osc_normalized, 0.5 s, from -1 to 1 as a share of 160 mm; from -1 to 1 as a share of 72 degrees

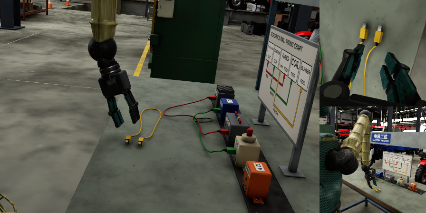R 588 -172 63, 34 -21 -92, -77 49 -40, 46. Camera 283 -1232 477, 34 88 -32, 94 -33 9

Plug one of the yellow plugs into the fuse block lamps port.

[0.003, 0.005, -0.016, -0.003, -0.005, 0.006, 0.68]
